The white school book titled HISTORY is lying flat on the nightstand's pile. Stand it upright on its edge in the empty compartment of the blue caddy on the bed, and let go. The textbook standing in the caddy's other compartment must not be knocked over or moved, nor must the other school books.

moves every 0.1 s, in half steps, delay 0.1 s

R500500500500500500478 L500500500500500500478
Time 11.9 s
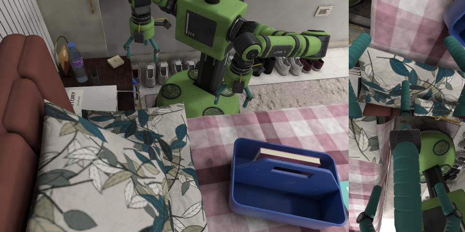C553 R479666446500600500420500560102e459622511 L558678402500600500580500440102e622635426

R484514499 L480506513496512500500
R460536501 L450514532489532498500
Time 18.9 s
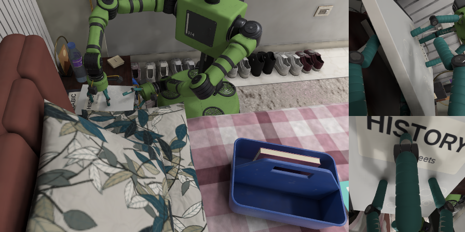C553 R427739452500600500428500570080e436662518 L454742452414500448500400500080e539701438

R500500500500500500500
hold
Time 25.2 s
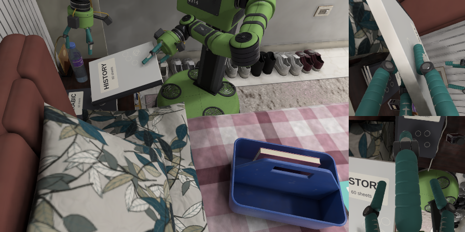C553 R422663451485597481428502569085e435605531 L485665431432530433474405484022e564631414

L604424419511478479500
L604426416513478480500e622440493
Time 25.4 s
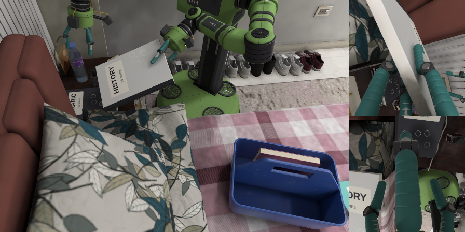C553 R422663451485597481428502569085e435606531 L493659425438538431468408479022e573626412

L605430414514478478500e627442500
L604432411514478478500
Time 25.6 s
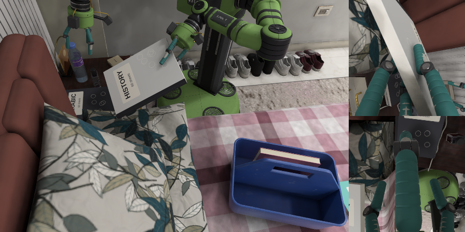C553 R422663451485597481428502569085e435606531 L501653418445544429463411473022e583621410

L605436410514478478500
L604440407512478477500
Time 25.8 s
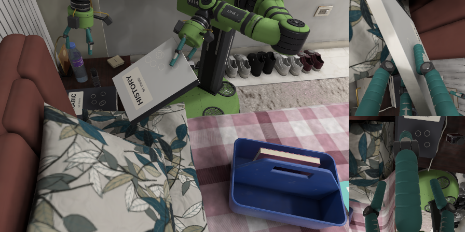C553 R422663451485597481428502569085e435606531 L510648411453551428458415467022e593617411

L605446405512478477500
L605450402513476475500
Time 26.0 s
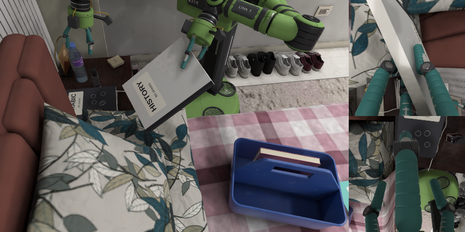C553 R422663451485597481428502569085e435606531 L518643404461558428454420461022e602614412

L605454402515476476500
L604458400516476474500
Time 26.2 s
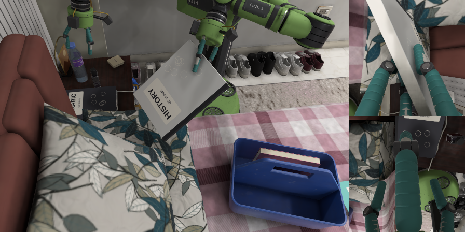C553 R422663451485597481428502569085e435606531 L526639396470563428451426455022e609613414

L605464398516478474500e539490517
L603470397517478473500e525488513
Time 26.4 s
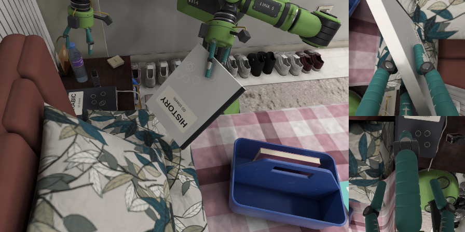C553 R422663451485597481428502569085e435606531 L535636388480569430449432448022e613613415

L603476397515476472500e514488508
L598482403514478473500e502492504
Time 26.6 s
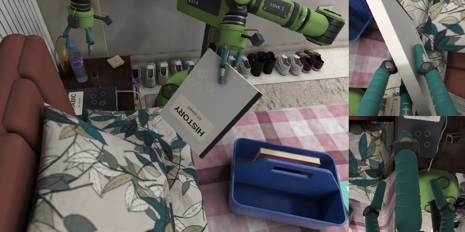C553 R422663451485597481428502569085e435606531 L543634379490574433447439441022e616612417

L587488413512480477500e496494500
L560494441508486484500e494496499
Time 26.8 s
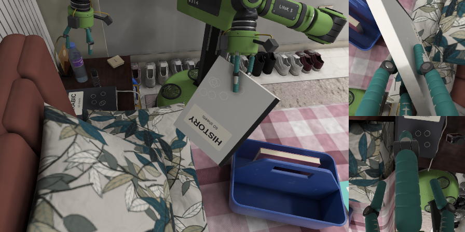C553 R422663451485597481428502569085e435606531 L551632371500577437446447434022e616611417

hold
hold
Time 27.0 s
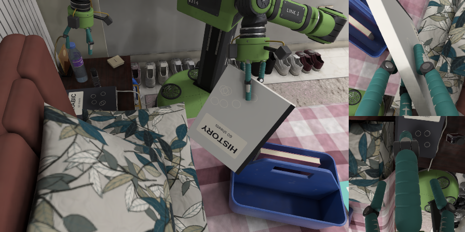C553 R422663450485597481428502569085e435606531 L557632365508580440447452430022e616611417

hold
hold
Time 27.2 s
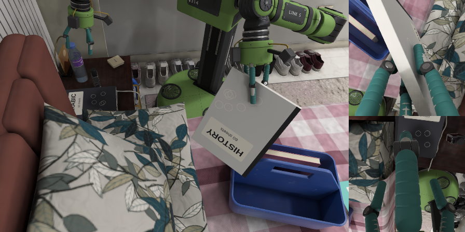C553 R422663450485597481428502569085e435606531 L559632364510580440447454429022e616611417

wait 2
L499496502498500499500
L496496502
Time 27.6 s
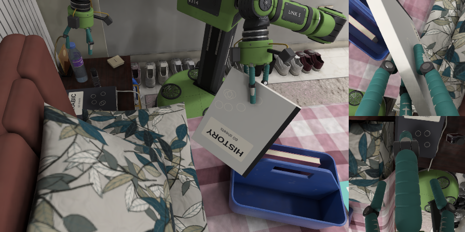C553 R422663451485597481428502569085e435606531 L559632364510579440447454429022e616611417

hold
hold
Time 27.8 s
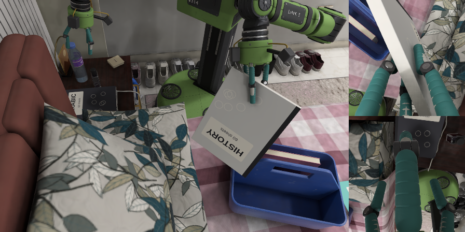C553 R422663451485597481428502569085e435606531 L559632364511579440447454429022e615611417

hold
hold
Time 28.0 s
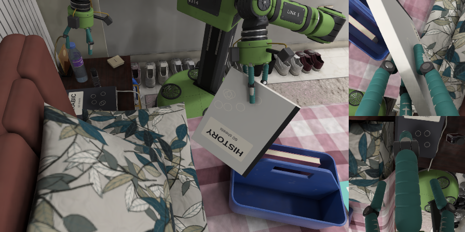C553 R422663451485597481428502569085e435606531 L558632364511579440447454429022e615611417

L531500469504494490500
L558504437509488482500
L584514409514482473500
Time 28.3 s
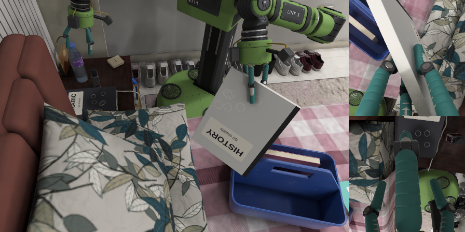C553 R422663451485597481428502569085e435606531 L559632363512579440446455429022e615611417

L591524401518480471500
L592540404519478469500
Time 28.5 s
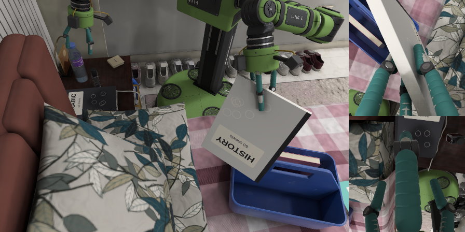C553 R422663451485597481428502569085e435606531 L565632356520581445447461425022e613611416

L589552409519480469500
L582570417516482470500
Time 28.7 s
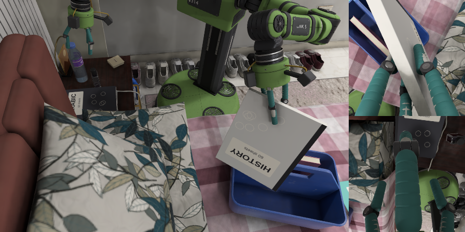C553 R422663450485597481428502569085e435606531 L572635348530582451449471419022e609611415

L574586426516484474500e439524484
L563600440512490481500e457534485
